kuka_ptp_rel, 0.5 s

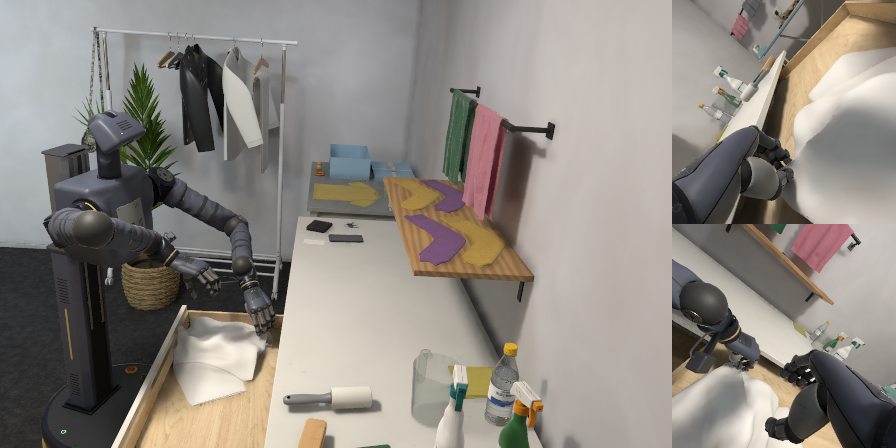R joints 117 37 -127 145 28 -75 113, 452 -118 218, 30 6 -95, 93 19 30, 59, tips 15 10 124, 21 84 126, 4 84 125, -13 84 121, -27 86 110. L joints 53 29 -74 96 31 -42 22, 588 -15 58, 28 -5 -96, -62 75 -22, 0, tips 17 -44 122, 23 -58 125, 4 -58 124, -13 -53 122, -27 -55 109. Torso joints 589. Base. Camera 1241 -1497 1042, -25 90 -35, 95 29 6

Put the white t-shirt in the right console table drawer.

R: GRIP(59.0)
L: PTP_REL {A1 -2.40, A2 -0.30, A3 1.24, A4 1.94, A5 -9.18, A6 -3.51, A7 4.17}
L: SET_thumb({thumb_x 0.2, thumb_y -1.2, thumb_z -0.7})
L: SET_index({index_x -0.1, index_y 1.9, index_z -0.6})
L: SET_middle({middle_x -0.4, middle_y 1.2, middle_z 0.5})
L: SET_ring({ring_x 0.0, ring_y 1.3, ring_z 0.0})
L: SET_little({little_x -0.1, little_y 0.9, little_z 0.0})
